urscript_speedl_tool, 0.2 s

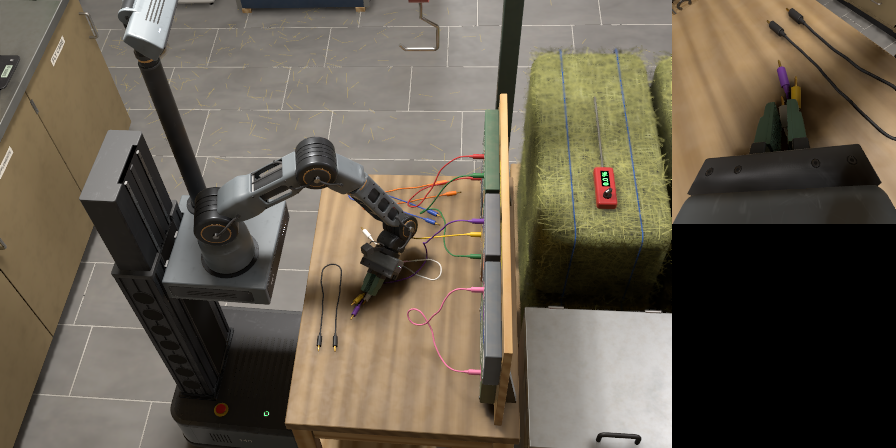R -93 1786 1140, -48 51 -71, -83 -1 55, 12. Base. Camera 1812, -8 79 60, 99 10 0

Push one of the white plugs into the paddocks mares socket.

speedl(in_tool([0.005, -0.026, -0.003, 0.00, 0.00, 0.00]), a=5)
rq_move(255)
set_base([0.000, 0.000, 0.00])
